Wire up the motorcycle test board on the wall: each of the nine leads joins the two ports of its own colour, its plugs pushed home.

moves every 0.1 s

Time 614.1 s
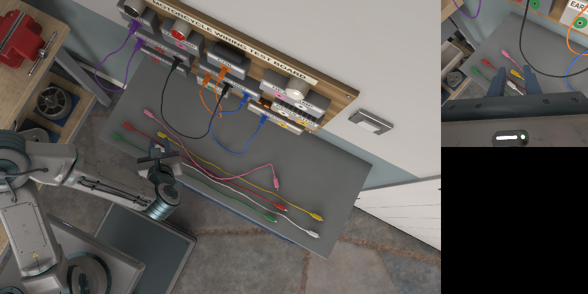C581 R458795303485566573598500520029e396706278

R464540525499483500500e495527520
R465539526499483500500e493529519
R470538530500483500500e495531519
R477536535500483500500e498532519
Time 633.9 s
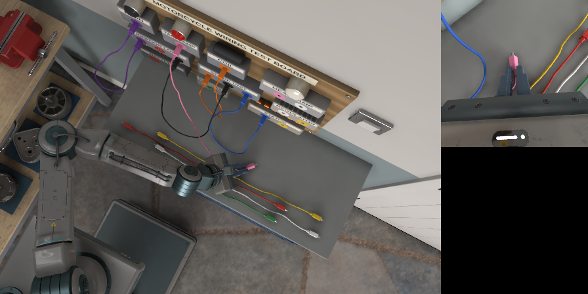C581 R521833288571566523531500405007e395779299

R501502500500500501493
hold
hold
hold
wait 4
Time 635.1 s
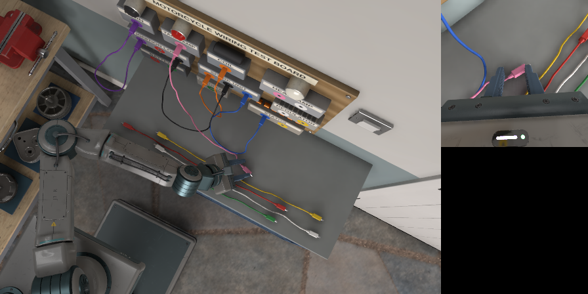C581 R521831288571567523530500405034e395778299

R502488500
R502489500
R502493500
hold
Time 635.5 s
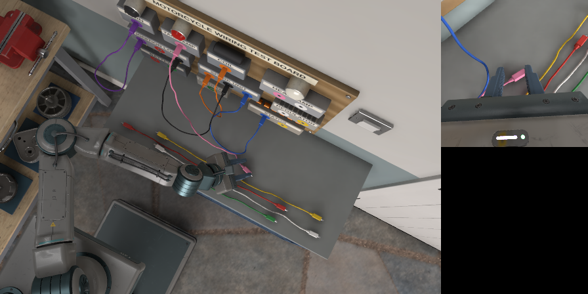C581 R522828288571567523530500405034e396775300

hold
hold
hold
hold
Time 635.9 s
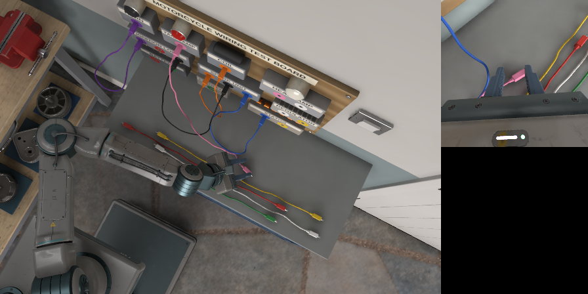C581 R522828288571567523530500405034e396775300

hold
hold
hold
hold
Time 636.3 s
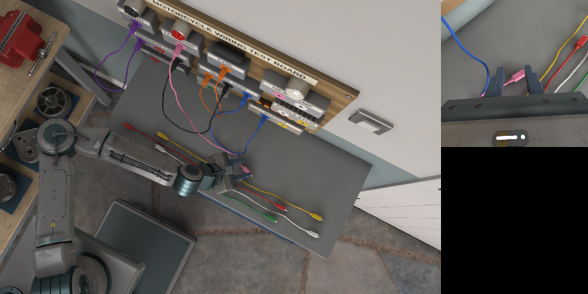C581 R521828288571567523530500405034e396775300

hold
hold
hold
hold
hold
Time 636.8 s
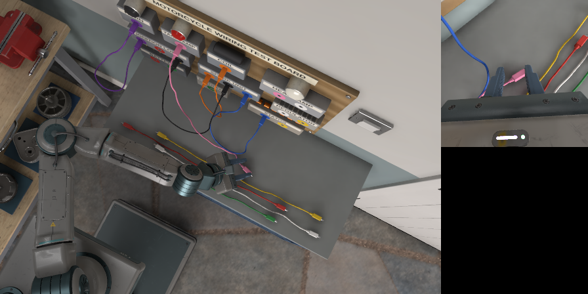C581 R521828288571567523530500405034e396775300

R500500500500503500496
R501501499500506500500
R501502499500510500500
R501502498500512500500
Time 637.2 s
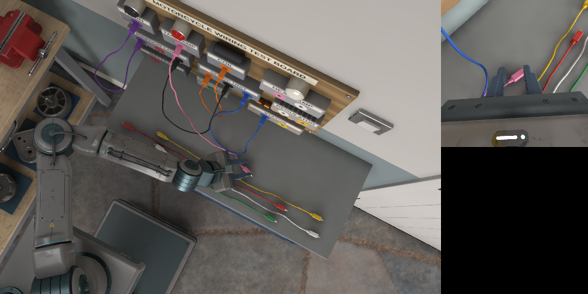C581 R522828288573567515520500402030e395772300

R501501498500513500500
R501502498500513500500
R501501498500513500500
R501502498500512500500
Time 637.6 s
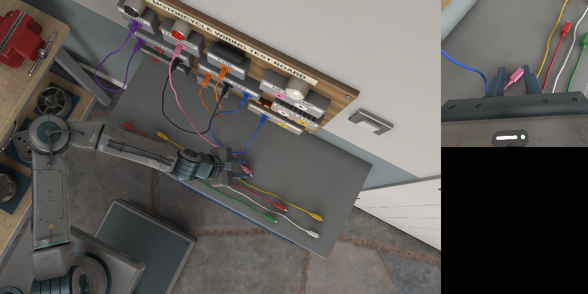C581 R522829287574567501502500400030e396762300

R501502498500511500500
R500502497500511501500e518461495
R500502498500511501500e522458493
R501501500500509500500e510482497
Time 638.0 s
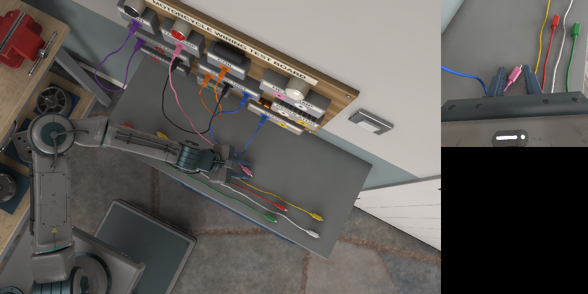C581 R522830287573567490486500401030e402747298

R501501502501508500500
R499502501500509500500e488529505
R499501500500509500500
R500500499500509500500
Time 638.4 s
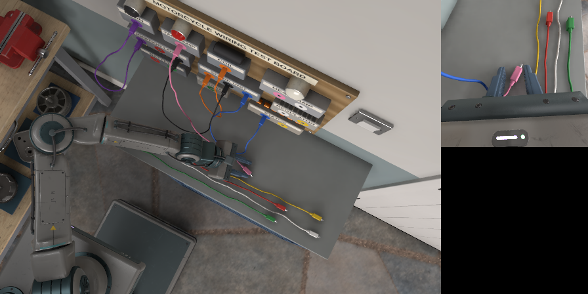C581 R522830287572567481474500403030e399755299

R500501499500508500500
R500503499500507500500
R500507499500505500500
R501510500
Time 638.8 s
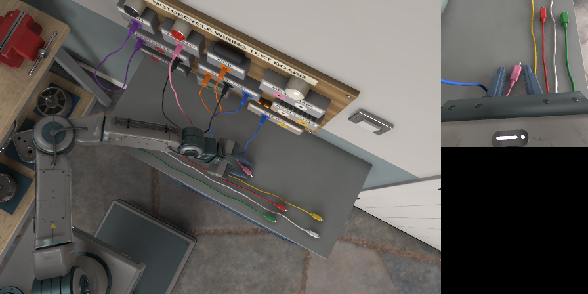C581 R522832286569567474465500406030e397765300

R500508500
hold
hold
R500500500500500500470
